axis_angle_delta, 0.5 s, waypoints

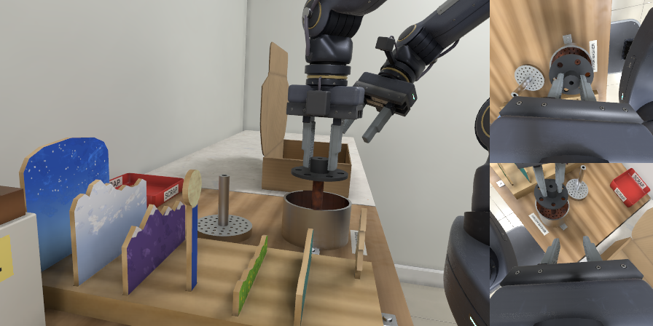R 317 -268 169, 48 43 -76, 81 -54 21, 46. L 373 -121 131, 0 0 -100, -97 23 0, 30. Base. Camera 338 478 246, 26 -94 -21, -96 -27 4

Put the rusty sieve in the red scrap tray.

right position: 0.0 0.0 0.0
left position: 0.0 0.0 0.2; rotation: -0.01 0.00 1.00 36.6; gripper: 0.0
